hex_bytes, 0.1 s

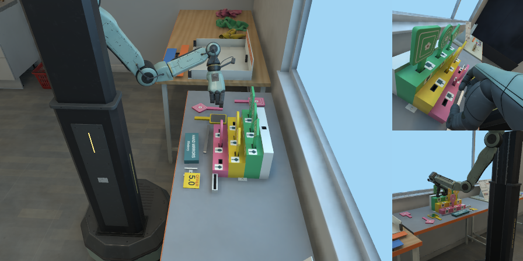R 117 811 1224, 11 99 -3, -3 -2 -100, 24, tips 22 25 129, 22 86 130, 8 52 89, -13 49 80. Base. Camera 994, 0 63 78, 100 1 0

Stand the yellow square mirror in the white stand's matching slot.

78573B8AE8077E0813CC2800800800800800800800800800800800800800800800
